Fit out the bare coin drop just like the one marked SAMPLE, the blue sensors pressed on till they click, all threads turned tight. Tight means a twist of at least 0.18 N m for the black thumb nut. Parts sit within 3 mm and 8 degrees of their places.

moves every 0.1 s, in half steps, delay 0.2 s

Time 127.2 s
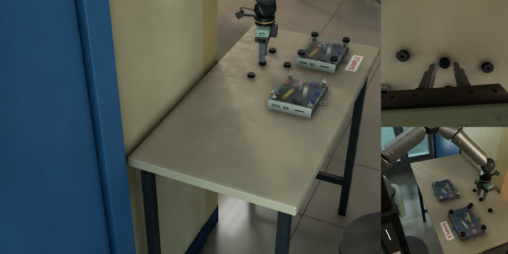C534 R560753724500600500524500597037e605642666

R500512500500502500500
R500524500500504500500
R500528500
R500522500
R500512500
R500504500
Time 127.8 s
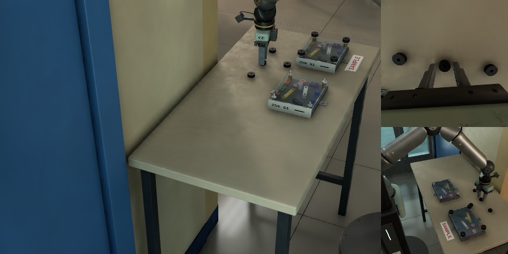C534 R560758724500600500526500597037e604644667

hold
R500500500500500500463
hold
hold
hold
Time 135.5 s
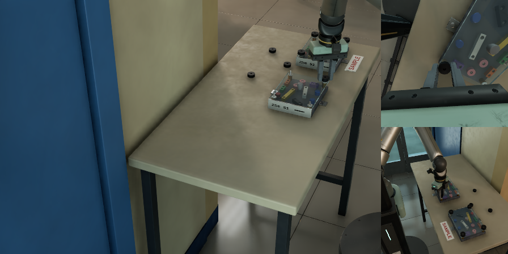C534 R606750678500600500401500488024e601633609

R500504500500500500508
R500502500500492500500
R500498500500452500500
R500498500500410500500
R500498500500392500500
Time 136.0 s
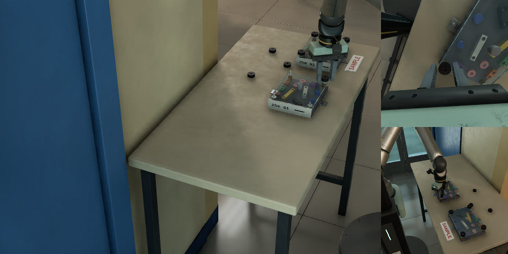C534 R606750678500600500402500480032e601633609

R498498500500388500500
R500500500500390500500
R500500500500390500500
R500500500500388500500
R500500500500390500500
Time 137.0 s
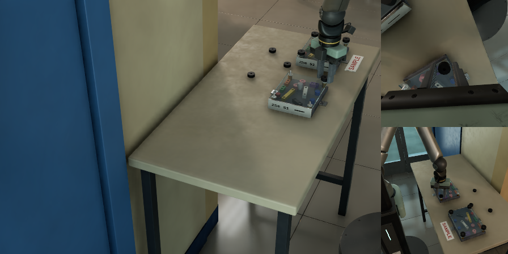C534 R606750678500600500561500420032e616617627

R500500500500390500500
R500498500500388500500
R500500500500390500500
R500500500498390500500
R500500500500388500500
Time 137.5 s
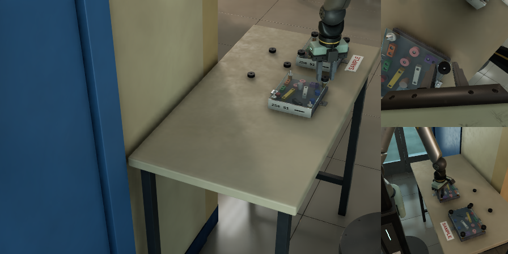C534 R606750678500600501599500516032e624613636

R500500500500390500500
R500500498500390500500
R500500500500390500500
R500500500500390500500
R500500500500390500500
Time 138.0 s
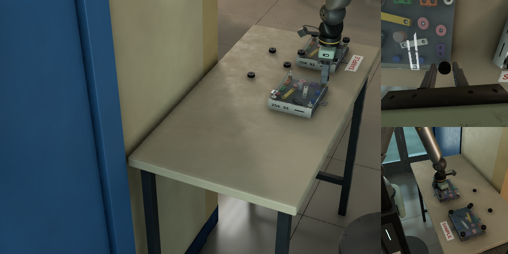C534 R606750678500600500522500597032e630611645

R500500500500390500500
R500500500500390500500
R500500500500390500500
R500500500500390500500
R500500500500390500500
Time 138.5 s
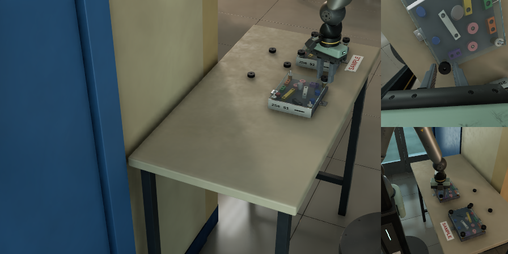C534 R606750678500600500425500566032e636610652

R500500500500390500500
R500500500500390500500
R500500500500390500500
R500500500500390500500
R502500500500390500500e528506534
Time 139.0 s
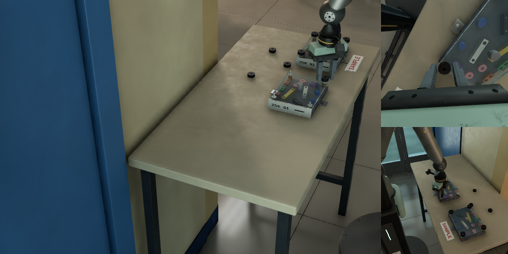C534 R606750678500600500403500475032e642610659

R502500500500398500500e541512552
R500500500500438500500
hold
R498500498498498500500
hold
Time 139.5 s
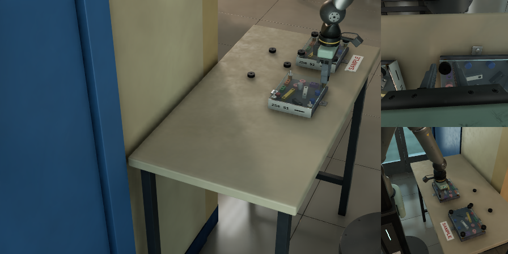C534 R606750678500600501462501407032e649612669

hold
R500502500500500500468
hold
R500500500
hold
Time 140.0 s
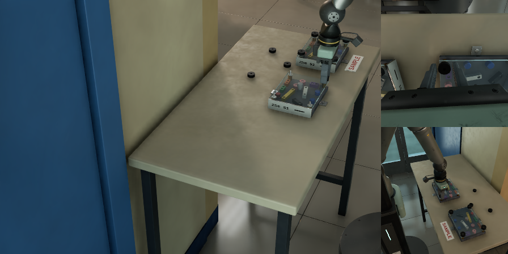C534 R606750678500600500462500407032e650613669

hold
hold
R500500500500508500500
R500500500500550500500
R500500500500592500500
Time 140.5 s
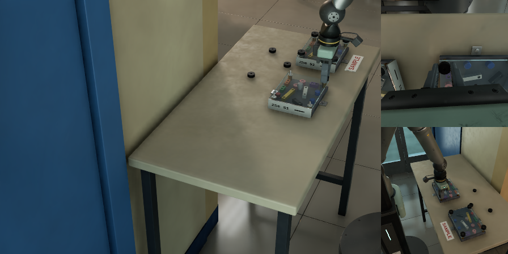C534 R606750678500600500461500408023e650613669

R500500500500610500500
R500500500500612500500
R500500500500612500500
R500500500500614500500
R500500500500614500500
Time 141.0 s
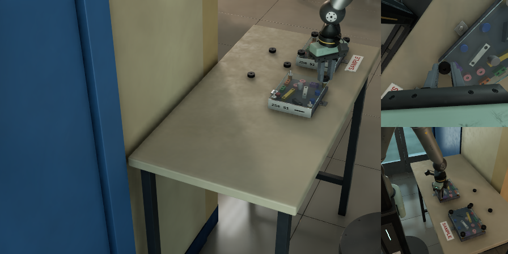C534 R606750678500600500403500474023e645611663

R500500500500612500500
R500500500500612500500
R500500500500612500500
R500500500500612500500
R500500500500612500500
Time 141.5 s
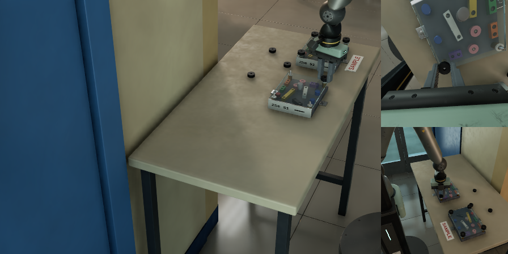C534 R606750678500600500426500567023e639610656

R500500500500612500500
R500500500500612500500
R500500500500612500500
R500500500500612500500
R500500500500612500500
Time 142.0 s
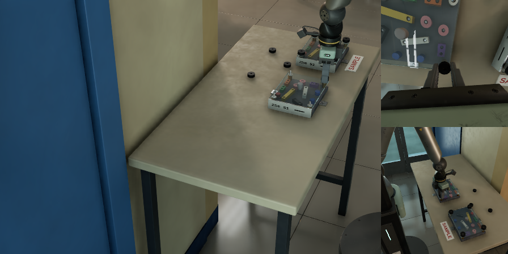C534 R606750678500600500526500597023e633610648

R500500500500612500500
R500500500500612500500
R500498500500612500500e480506475
R500498500500612500500
R500498500500614500500
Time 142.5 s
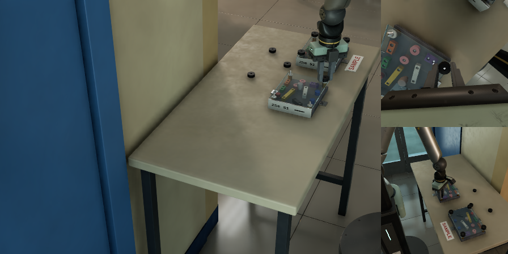C534 R606750678500600500598500521023e626612640

R500498500500614500500
R500498500500612500500
R500498500500612500500
R500498500500612500500
R500498500500612500500
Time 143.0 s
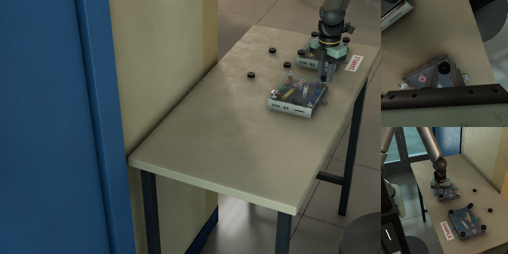C534 R606750678500600500554500416023e619615632

R500498500500612500500
R500498500500612500500
R500498500500612500500
R500498500500614500500
R500498500500614498500
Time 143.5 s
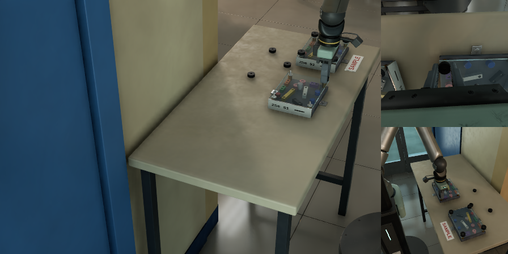C534 R606750678500600500450500413023e611621621

R500498500500612498500
R500498500500604500500
R500498500500564500500
hold
R500498500500502500500
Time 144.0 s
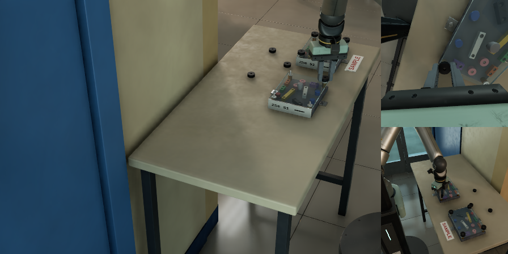C534 R606750678500600500400500497023e603630612

hold
R500498500500500500510
R500498500500500500509
R502498498500492500500
R502500498500452500500
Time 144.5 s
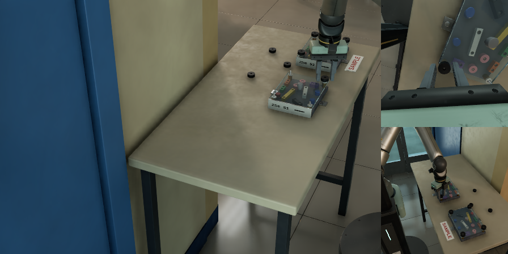C534 R606750678500600500400500501033e602631611

R500502500500408500500
R500500502500390500500e530466536
R500498500500388500500
R500498500500388500500
R500500500500386500500
